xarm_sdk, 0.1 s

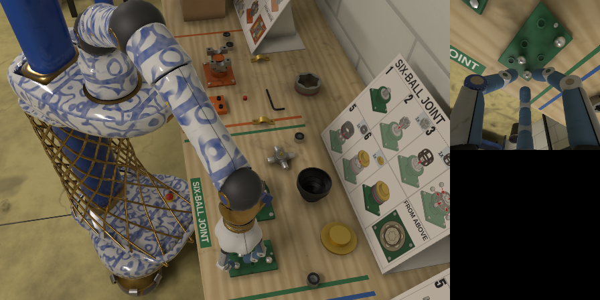R 583 -245 52, 0 0 -100, 76 -65 0, 25, tips 0 -20 146, 18 10 147, -18 10 147. Base. Camera 751 -594 867, -32 56 -77, 87 49 0
arm.set_servo_cartesian([583.0, -245.3, 51.5, 179.8, -0.1, 49.5])
arm.set_gripper_position(149)
arm.move_thumb(0.0, -20.3, 146.2)
arm.move_index(17.6, 10.5, 147.0)
arm.move_middle(-17.7, 10.5, 146.9)
base.move(0.0, 0.0, 0.0)

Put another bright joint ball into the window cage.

arm.set_servo_cartesian([579.5, -245.1, 38.2, 179.7, -0.1, 49.5])
arm.move_thumb(0.0, -20.6, 146.7)
arm.move_index(18.3, 10.5, 147.2)
arm.move_middle(-17.8, 10.6, 146.8)
base.move(0.2, 0.0, 0.0)
